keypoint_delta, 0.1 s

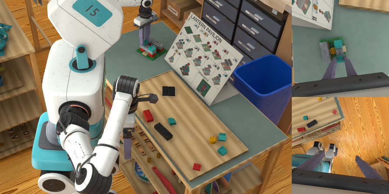R -33 1083 876, 0 100 0, 2 0 -100, 128. L 30 1329 1786, 0 100 0, -69 0 -72, 30. Base. Camera 2146, 2 70 71, 100 -3 0

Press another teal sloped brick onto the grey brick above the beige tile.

R500500500 L499506500521500522480500479 B500500500
